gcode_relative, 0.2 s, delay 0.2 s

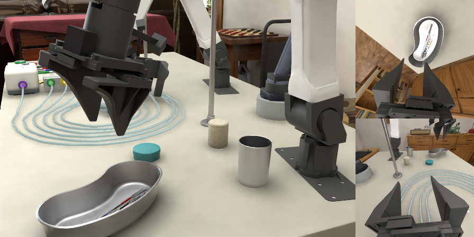R 297 -100 101, -17 97 -16, 96 20 18, 75. L 408 346 130, 31 6 -95, -69 71 -18, 50. Camera 401 846 303, -17 -93 -33, -98 18 0

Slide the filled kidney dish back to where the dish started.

M2
